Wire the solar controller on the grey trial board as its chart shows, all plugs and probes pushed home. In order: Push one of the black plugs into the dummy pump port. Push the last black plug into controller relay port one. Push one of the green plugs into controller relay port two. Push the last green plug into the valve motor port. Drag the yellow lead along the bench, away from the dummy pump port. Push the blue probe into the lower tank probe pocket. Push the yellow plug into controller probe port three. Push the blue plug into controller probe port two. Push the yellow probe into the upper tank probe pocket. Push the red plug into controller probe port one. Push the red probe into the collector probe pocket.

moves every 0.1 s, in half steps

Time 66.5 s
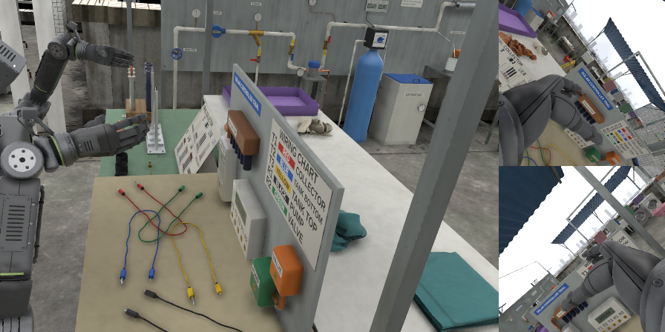C527 R444583450529492595594482469080t513490603i518589604m503590605r489590602l476588586e408656376 L403587591575500434435484426081t513510603i518411604m503411605r489410602l476412586e317648614

R496498499 L498498499
B502495498
B506484493
R502502494 B511470486
B515457480
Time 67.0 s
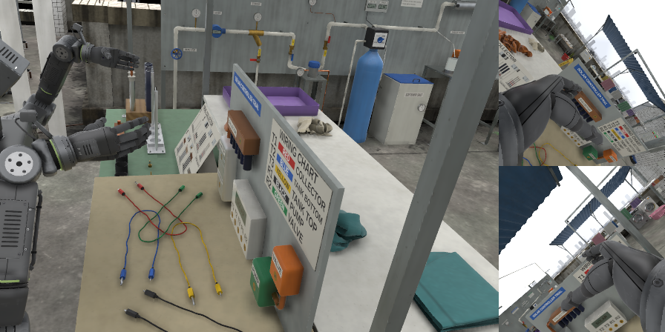C527 R448582441532492594593482467080t513490603i518589604m503590605r489590602l476588586e410656369 L411587583573500432433484428081t513510603i518411604m503411605r489410602l476412586e324647609

L509498484 B517450477
B517451477
R496498501 B515457480
B511468485
B506484492
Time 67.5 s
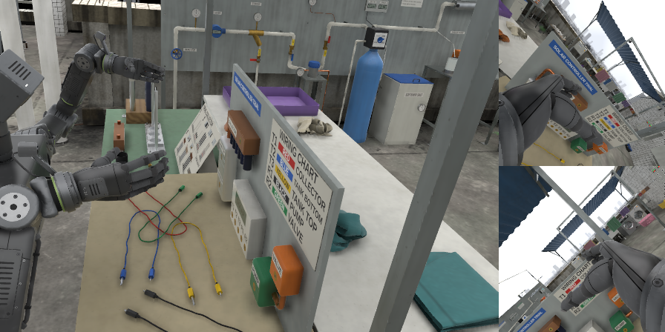C527 R461583411539491592590483460080t513490603i518589604m503590605r489590602l476588586e417655344 L435587556568501427428484433081t513510603i518411604m503411605r489410602l476412586e350648590

hold
hold
hold
hold
hold
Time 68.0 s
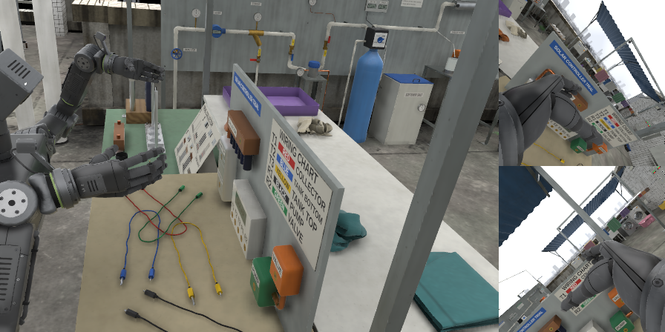C527 R460583413539492592590482460080t513490603i518589604m503590605r489590602l476588586e417656343 L434587558568500427428484433081t513510603i518411604m503411605r489410602l476412586e351648589

hold
hold
hold
hold
Ri499500500m500493500r500498500
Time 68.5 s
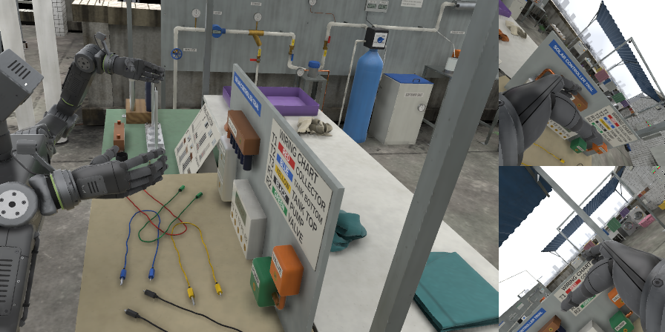C527 R460583413539492592590482460080t513490603i518589604m503589605r489590602l476588586e417655343 L434587557568500427428484433081t513510603i518411604m503411605r489410602l476412586e351648589

Ri497500500m500474495r500479500l501492504
Ri496500500m501455478r501454487l503466504
Ri496500500m502457461r502450465l506448486
Rm501474464r502467454l505456465
Rr501489469l503478463
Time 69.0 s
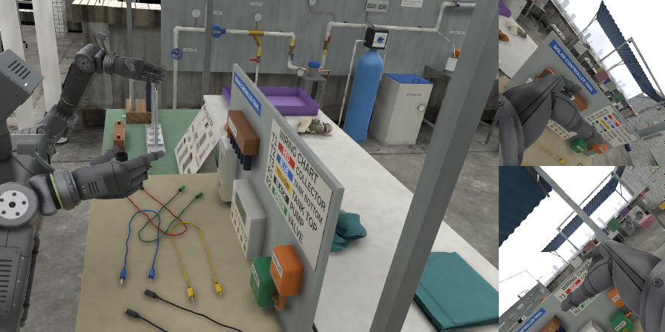C527 R460583413539492592590482460060t513490603i513588604m505537567r491534563l482533566e417655343 L434587557568500427428484433081t513510603i518411604m503411605r489410602l476412586e351648589

Rm501498492r501499486l500497479
Rr500500496l500500493
R498504500498498500500t500503501i500497501m500500499l500501496
R506524501490494500500t500508501i500492499
R514552503479486502500t500511497i500488493
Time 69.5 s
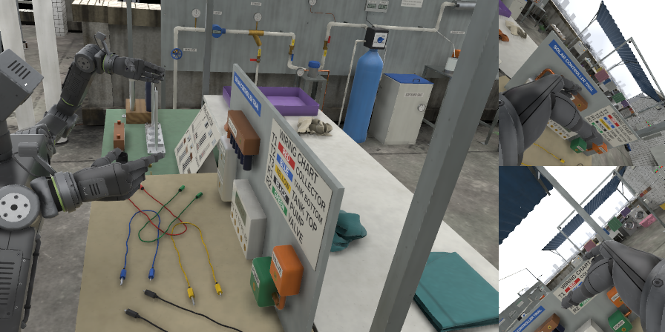C527 R461585413537494593591481462051t513495604i513581605m505536563r492534556l482533551e417657344 L434587557568500427428484433081t513510603i518411604m503411605r489410602l476412586e351648589

R527588507465478504500t500511493i500488489
R537618509453470503500t500511487i500490487
R541636512447466502500t500510489i500490493
R540644516443464502500t500512493i501490497
R535648519442462504500t501510497
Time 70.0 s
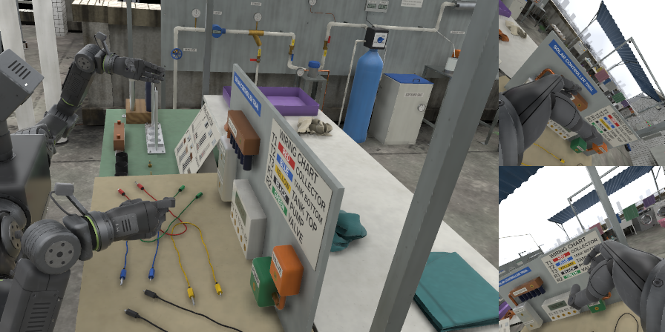C527 R468611416517527595596475490024t513513591i513563592m505537563r492534556l482533551e416672349 L434587557568500427428484433081t513510603i518411604m503411605r489410602l476412586e351648589

R529650522442462504500t501508499i501495500e468522498
R522652526445460502500t500503500i500497500e463504489
R513652531447460502500t500501500e470498486
R504652533449460501500e479498492
R497652538451460501500t500502500
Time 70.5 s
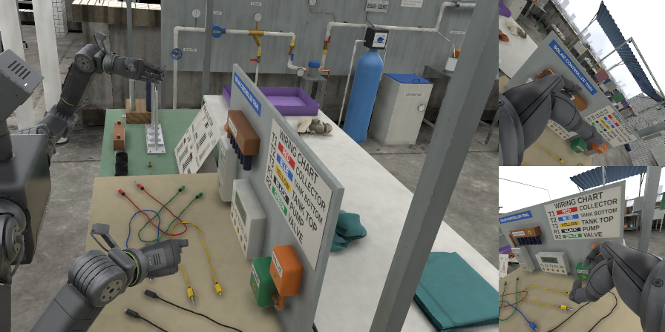C527 R471643421491560579595480526017t514518591i514559592m505537563r492534556l482533551e410675349 L434587557568500427428484433081t513510603i518411604m503411605r489410602l476412586e351648589

R488650543455460500500t500505498i501494497m500500499r500500499l501500499
R479650547459462501500t500502500i500499500m500500499r500500499l501500500
R469648549461462501500i500501500m501500500r500499500
R462646552463462501500m500500501r500500501
R455642555467462502500
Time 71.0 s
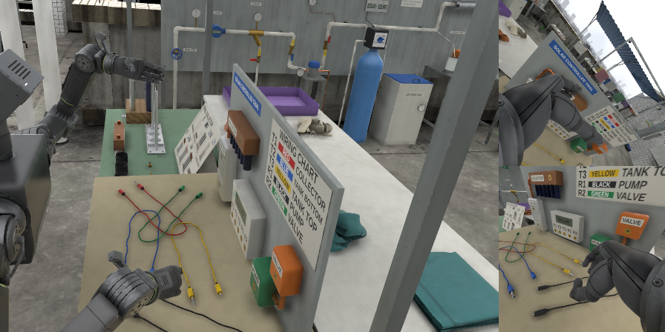C527 R466675431472579554583492555014t514520591i514559591m505536562r492534556l482533550e409676349 L434587557568500427428484433081t513510603i518411604m503411605r489410602l476412586e351648589

R453642556469462502500
R451640556469462500500e528506515
R453636554469464500500e532514522
R457618547473468501500e532514524
R464598538480474500500e532510522
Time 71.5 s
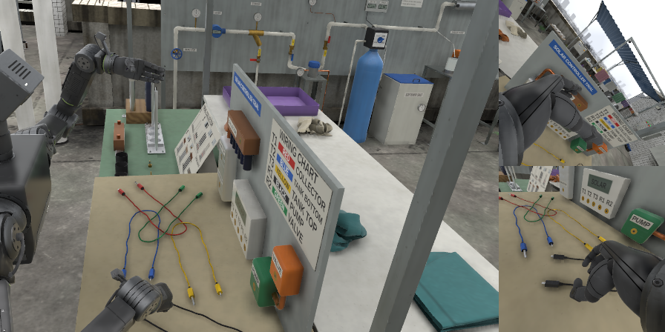C527 R456702441460587529567506574015t514520591i514559591m505536563r492534556l482533551e414678352 L434587557568500427428484433081t513510603i518411604m503411605r489410602l476412586e351648589

R473572527484480501500e525510519
R482550519490486500500
R490526510
R495512505
R496502501498500500500
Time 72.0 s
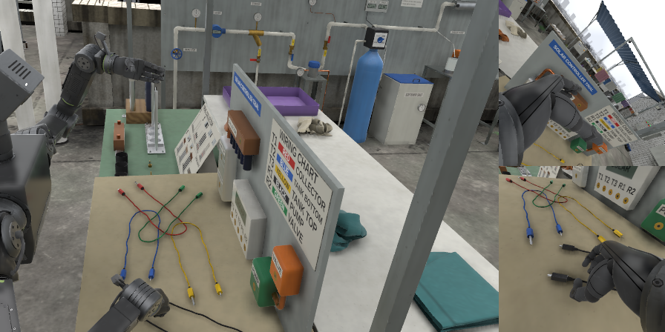C527 R454711444458588520561511579015t514520591i514559591m505536563r492534556l482533551e417680355 L434587557568500427428484433081t513510603i518411604m503411605r489410602l476412586e351648589

R498500500
hold
hold
R492504501
R481512505
R468522510
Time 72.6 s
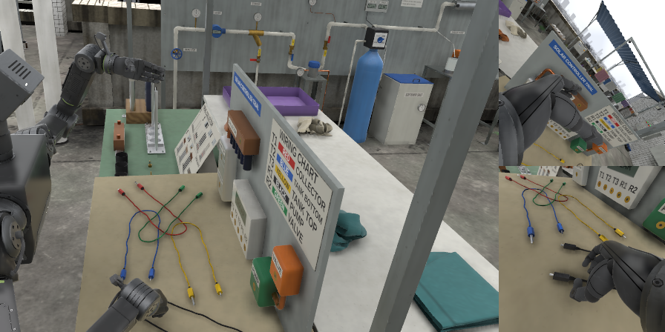C527 R452712445458589520561512578015t514520591i514559591m505536563r492534556l482533551e416680356 L434587557568500427428484433081t513510603i518411604m503411605r489410602l476412586e351648589

R459532515500498498500
R461536515
R472536509
R485530505
R494522501
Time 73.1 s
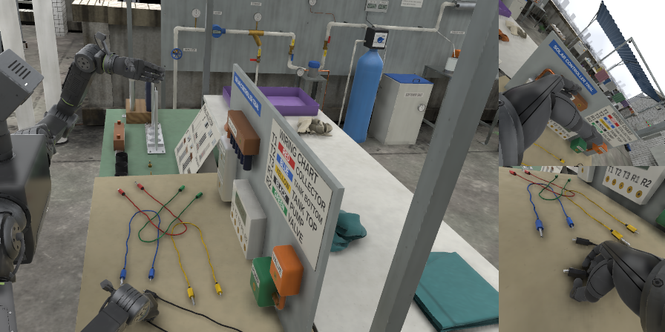C527 R446719447458589519561511579015t514520591i514559591m505536563r492534556l482533551e413683356 L434587557568500427428484433081t513510603i518411604m503411605r489410602l476412586e351648589

hold
hold
R498502498
hold
hold
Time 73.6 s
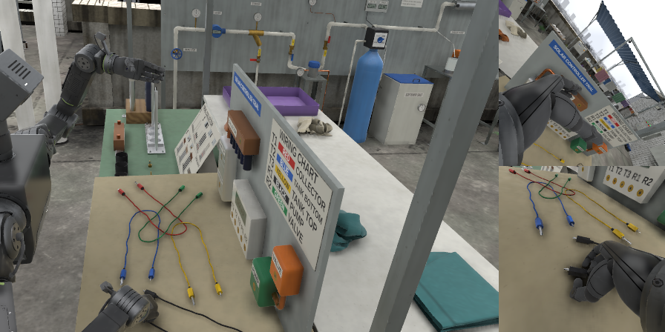C527 R446720447459589520561511579014t514520591i514559591m505536563r492534556l482533551e412683356 L434587557568500427428484433081t513510603i518411604m503411605r489410602l476412586e351648589

Rt501504500i500497501
Rt501505500i500496501
Ri500496501
Ri500495500
Ri500495500
Rt500501499i501495500
